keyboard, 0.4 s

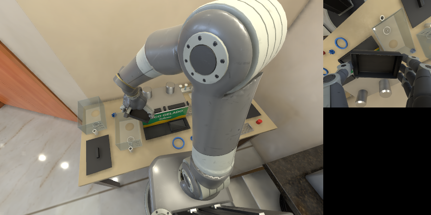R -125 631 406, 2 99 11, -93 -3 36, 124, tips 0 -77 176, 30 71 178, 0 71 178, -30 71 178. Base. Camera 920, 0 82 57, 100 0 0

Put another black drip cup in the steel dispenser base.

> d54 f66 s22 q22 x15
